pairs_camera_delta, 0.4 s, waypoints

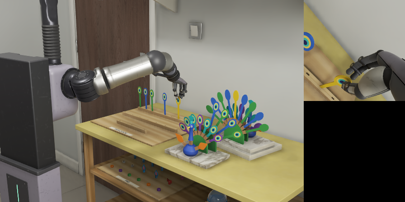R 133 -22 1985, 2 96 28, 72 -21 66, 13, tips 12 27 104, 20 52 105, 6 52 105, -9 34 55. Base. Camera 660, -1 -96 -27

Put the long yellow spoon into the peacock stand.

position x=+0 y=+16 z=+6 rotation rx=+0.0 ry=-0.6 rz=-0.1 grip=-12 thumb thumb_x=+0 thumb_y=+6 thumb_z=+0 index index_x=+0 index_y=-8 index_z=+0 middle middle_x=-1 middle_y=-7 middle_z=+0 ring ring_x=+0 ring_y=+0 ring_z=+0 | base forward=+0 left=+0 turn_left=+0.0
